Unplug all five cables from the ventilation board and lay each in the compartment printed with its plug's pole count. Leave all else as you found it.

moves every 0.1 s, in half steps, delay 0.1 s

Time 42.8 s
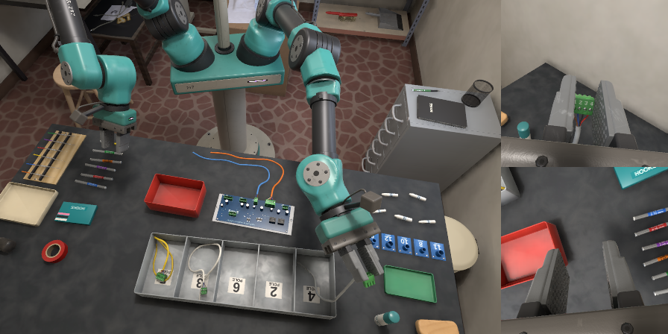C559 R406662363481583447406500535035 L550635272535512407406501465019

L489568522516500503500
L491568527519502506500
L494568525523502507500
L495570522525504506500
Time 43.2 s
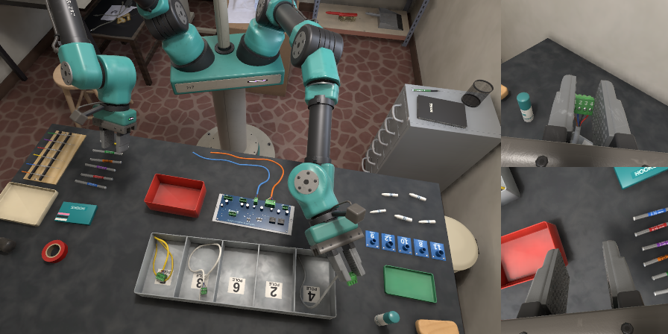C559 R406662363481583447406500535035 L548650276534522409406502465019

L498564520525504506500
L500560519527504509500
L500556515527504509500
L499554510523504505500
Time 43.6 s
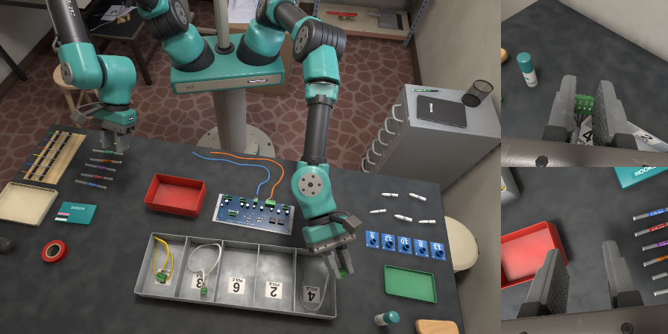C559 R406662363481583447406500535035 L547664280530541414405503469019

L498552508522502505500
L495550503520502504500
L491550495513502504500
L489552490509502505500
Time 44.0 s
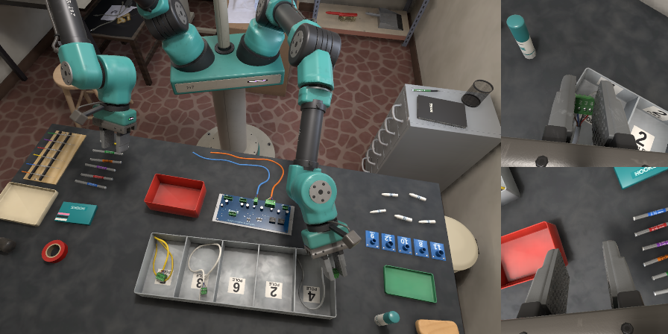C559 R406662363481583447406500535035 L547676281526556421404504472019

L487552487
L485550487503500503500
L488552492503500503500
L490550499503500503500
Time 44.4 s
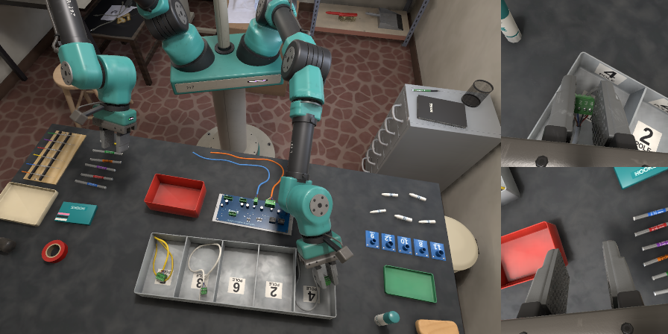C559 R406662363481583447406500535035 L544687279523560424404503473019

L496548507505500504500
L496548513507502504500
L499544516508502502500
L499538516508500502500
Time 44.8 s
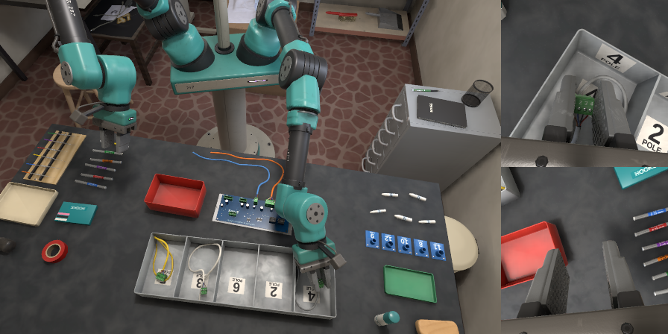C559 R406662363481583447406500535035 L543698280521564426404501473019

L500526515509500505500
L501514511509500505500
L500504506506500502500
hold
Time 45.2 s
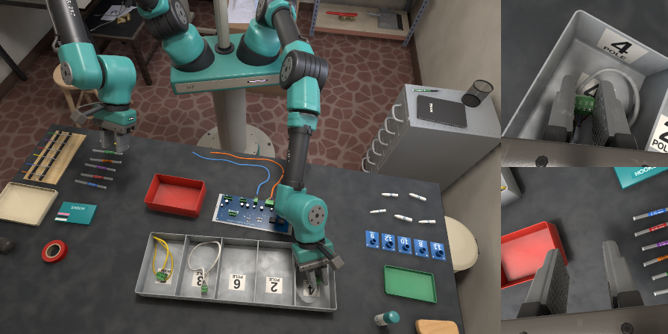C559 R406662363481583447406500535035 L543704283519569430403500474019

hold
hold
L500500500500500500511
hold
hold
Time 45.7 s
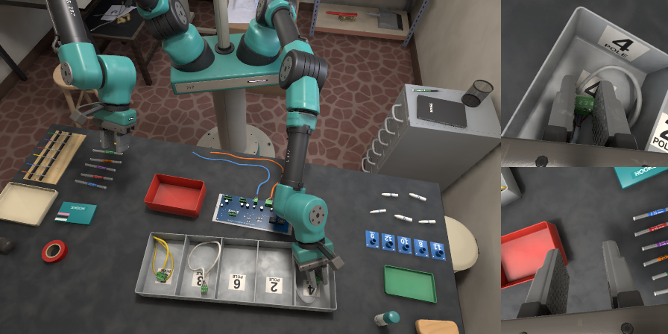C559 R406662363481583447406500535035 L543704283519569430404501474019

hold
hold
hold
hold
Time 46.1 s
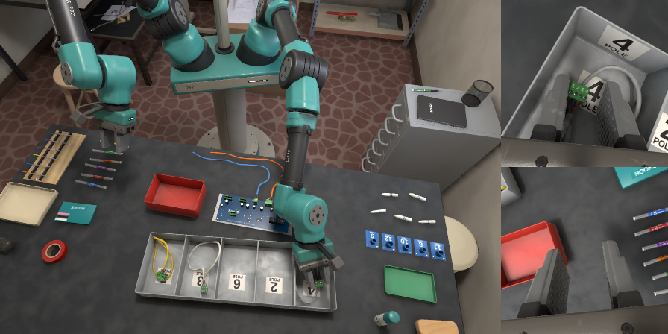C559 R406662363481583447406500535035 L543704283519569431404501474030

L500498500
L499492502
L499482504
L501464504
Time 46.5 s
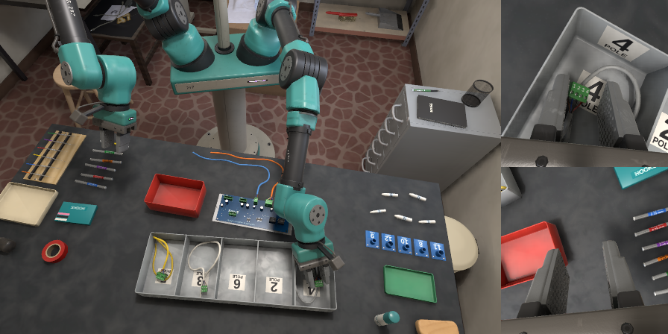C559 R406662363481583447406500535035 L543703283519569431404501474030

L499448508
L497436516502502501500
L493432523502504501495
L480442536504506499500
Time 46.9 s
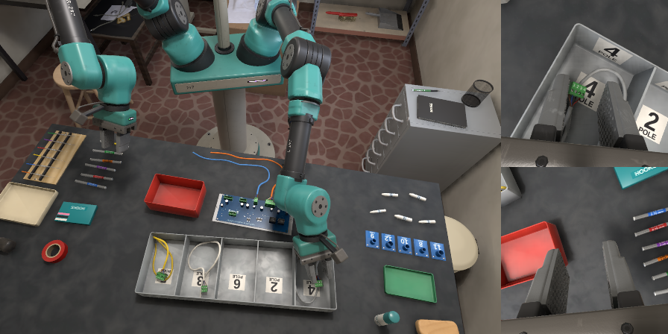C559 R406662363481583447406500535035 L542693285519569431403501474030

L467458550508512501500
L451480566512518502500
L443496580515520500500
L436502589516522501500
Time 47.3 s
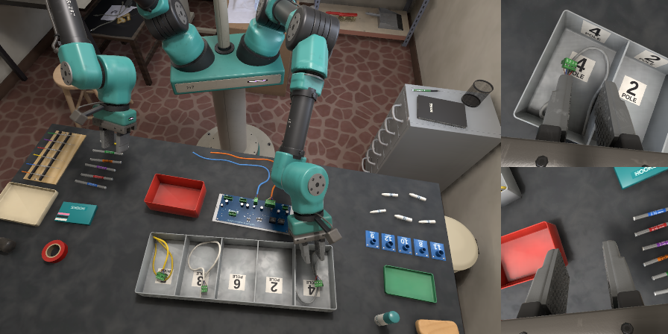C559 R406662363481583447406500535035 L536683296513573433402501483025

L433506590518524502500
L433508592518524502500
L430508593518524502500
L435510590516522501500
